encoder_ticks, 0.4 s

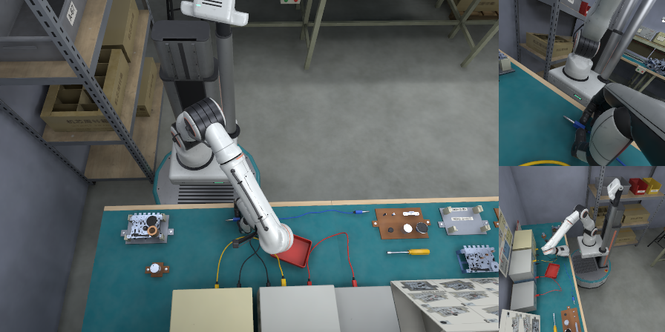R joints -35 24 98 -42 127 161, 384 198 -1, -1 -27 -96, -97 -23 8, 1, tips 25 49 154, 26 81 157, 9 62 105, -14 57 94, -30 56 85. Torso joints 304. Base. Camera 731 223 1164, -44 1 -90, 1 100 1
1650,2327,3158,1572,3491,3875,1,25,49,154,26,81,157,9,62,105,-14,57,94,-30,56,85,304,0,0,2048

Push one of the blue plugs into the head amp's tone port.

1644,2286,3147,1517,3561,3808,0,25,53,153,26,75,155,9,62,101,-14,58,90,-29,57,81,304,0,0,2048
